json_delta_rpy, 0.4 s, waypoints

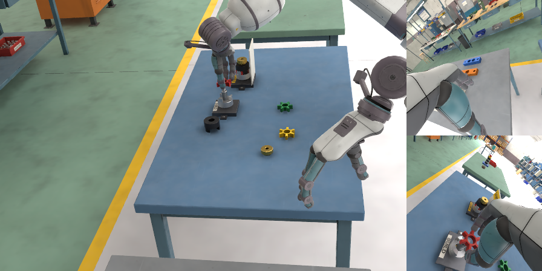R 645 -683 988, 0 1 -100, -66 -75 -1, 47, tips 21 24 153, 29 91 155, 6 90 155. L 782 166 1138, 0 0 -100, -100 0 0, 119, tips 22 14 152, 30 -130 154, 6 -130 154. Base. Camera 1308 885 1845, -28 -80 -54, -91 40 -11

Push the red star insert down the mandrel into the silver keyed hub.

{"right": {"position": {"x": 0.8, "y": -0.3, "z": -4.4}, "rotation": {"roll": 0.0, "pitch": -0.7, "yaw": -0.5}, "grip": 0.37, "thumb": {"thumb_x": 0.1, "thumb_y": 1.3, "thumb_z": -0.1}, "index": {"index_x": 0.0, "index_y": -1.4, "index_z": -0.2}, "middle": {"middle_x": 0.0, "middle_y": -0.1, "middle_z": 0.0}}, "left": {"position": {"x": -0.2, "y": 0.0, "z": 0.1}}, "base": {"forward": 0.1, "left": 0.0, "turn_left": 0.0}}
